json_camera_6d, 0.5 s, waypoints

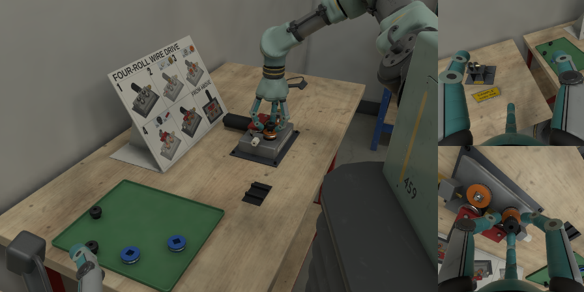R 151 -64 1143, 1 86 51, -32 49 -81, 39, tips 0 -28 147, 24 14 147, -24 14 146. L -175 166 343, -67 11 74, 46 -72 52, 142, tips 0 82 147, 71 -41 147, -71 -41 147. Base. Camera 624, 0 -86 -51
{"right": {"position": [0.151, -0.064, 1.143], "rotation": [0.948, 0.151, -0.281, -0.319, 0.489, -0.812], "gripper": 0.039, "thumb": [0.000, -0.028, 0.147], "index": [0.024, 0.014, 0.147], "middle": [-0.024, 0.014, 0.146]}, "left": {"position": [-0.175, 0.166, 0.343], "rotation": [-0.585, -0.688, -0.429, 0.461, -0.717, 0.522], "gripper": 0.142, "thumb": [0.000, 0.082, 0.147], "index": [0.071, -0.041, 0.147], "middle": [-0.071, -0.041, 0.147]}, "base": [0.000, 0.000, 0.000]}

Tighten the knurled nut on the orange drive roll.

{"right": {"position": [0.151, -0.064, 1.143], "rotation": [0.524, -0.447, 0.724, 0.851, 0.273, -0.448], "gripper": 0.039, "thumb": [0.000, -0.027, 0.146], "index": [0.023, 0.014, 0.146], "middle": [-0.023, 0.014, 0.146]}, "left": {"position": [-0.175, 0.166, 0.343], "rotation": [-0.585, -0.688, -0.430, 0.461, -0.718, 0.522], "gripper": 0.142, "thumb": [0.000, 0.082, 0.147], "index": [0.071, -0.041, 0.147], "middle": [-0.071, -0.041, 0.147]}, "base": [0.000, 0.000, 0.000]}
